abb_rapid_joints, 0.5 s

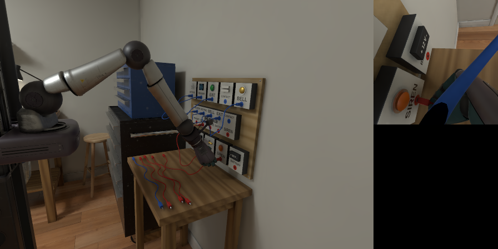R joints 13 63 8 81 84 -13 15, 729 -98 83, 69 37 -62, 1 -86 -50, 0, tips 14 38 124, 16 54 126, 6 43 72, -10 40 64, -21 39 57. Torso joints 729. Base. Camera 200 -785 456, 46 86 -23, 89 -46 4
MoveAbsJ [12.9,63.2,7.6,81.1,84.3,-13.0,14.6], vmax, fine, tool0;
g_MoveTo 0.0;
Set_thumb [14.0,38.2,124.2];
Set_index [16.2,53.6,126.1];
Set_middle [6.5,43.4,71.9];
Set_ring [-9.8,39.9,63.7];
Set_little [-21.0,39.0,57.4];
Set_torso [728.6];
Set_base [0.0,0.0,0.0];

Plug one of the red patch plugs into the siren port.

MoveAbsJ [13.6,64.5,10.2,77.4,92.6,-15.0,4.8], vmax, fine, tool0;
Set_thumb [17.5,62.9,113.7];
Set_index [21.2,27.4,114.0];
Set_middle [6.4,43.5,66.3];
Set_ring [-9.7,39.8,58.2];
Set_little [-20.7,39.8,53.1];
Set_base [-0.1,0.0,0.0];
